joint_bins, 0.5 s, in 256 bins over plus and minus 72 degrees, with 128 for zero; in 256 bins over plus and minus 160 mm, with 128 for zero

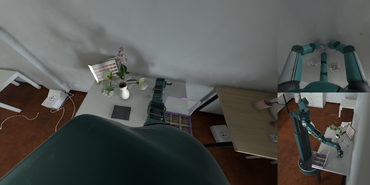R joints -22 38 45 -11 -44 -162, 606 197 17, 0 0 -100, -99 -17 0, 30, tips 0 -23 153, 20 12 152, -20 12 152. Torso joints 679. Base. Head 38 58. Camera 84 42 809, 42 33 -85, 62 -79 0

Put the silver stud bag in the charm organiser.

128 128 128 128 128 128 28 128 131 127 125 126 127 131 127 127 128 128 128 128 128 128
